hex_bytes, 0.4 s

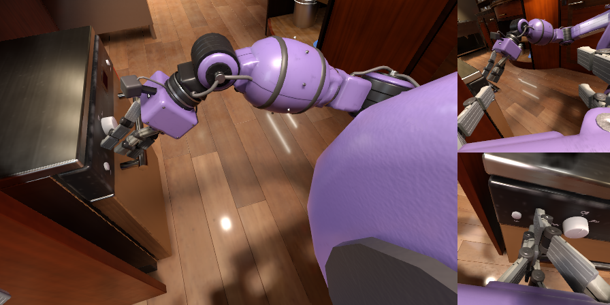R -225 364 287, -78 59 -20, -25 0 97, 0. L -175 257 -4, 50 14 85, 87 -6 -50, 128. Camera 1011, -4 80 59, 100 4 0

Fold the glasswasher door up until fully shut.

8077FA809800800800FFF800800801800800800000
